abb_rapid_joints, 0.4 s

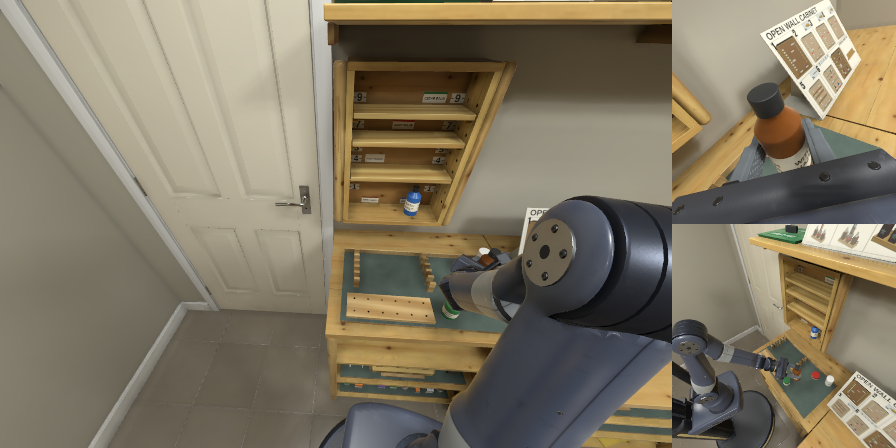R joints 3 25 119 -130 41 -29, 528 -133 1056, 76 -53 -36, -57 -82 1, 45. Torso joints 528. Base. Camera 23 175 1563, 73 20 -65, 26 -97 0
MoveAbsJ [2.7,24.6,119.2,-130.1,40.7,-29.5], vmax, fine, tool0;
g_MoveTo 44.8;
Set_torso [528.2];
Set_base [0.0,0.0,0.0];

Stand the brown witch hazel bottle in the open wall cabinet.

MoveAbsJ [-9.9,24.3,116.7,-135.5,36.3,-28.6], vmax, fine, tool0;
g_MoveTo 35.1;
Set_base [-0.1,0.0,0.0];
